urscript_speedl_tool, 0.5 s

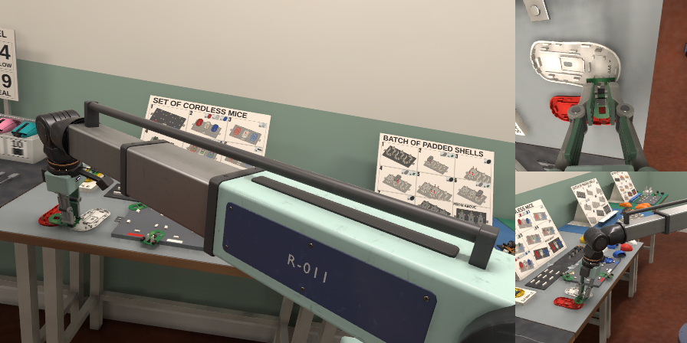R -378 441 757, -2 98 21, -9 21 -97, 15. Camera 1275, 5 33 94, 99 -16 0

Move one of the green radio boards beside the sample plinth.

speedl(in_tool([-0.074, -0.099, -0.009, -0.15, 0.00, -0.75]), a=5)
rq_move(238)
